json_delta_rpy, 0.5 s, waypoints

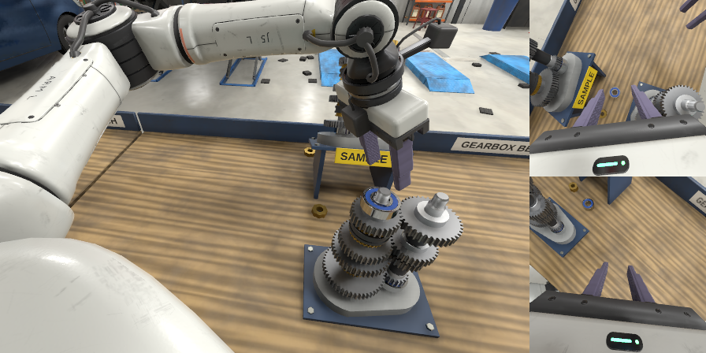R 593 -173 145, 19 41 -89, 91 -41 0, 46. L 540 118 178, 39 -23 -89, -50 -87 0, 63. Base. Head 40 40. Camera 135 55 455, 58 49 -65, 65 -76 0

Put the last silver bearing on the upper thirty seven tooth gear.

{"right": {"position": {"x": -0.1, "y": 0.1, "z": 0.0}}, "left": {"position": {"x": 29.6, "y": 6.3, "z": -128.0}, "rotation": {"roll": -0.2, "pitch": -0.1, "yaw": -1.9}}}
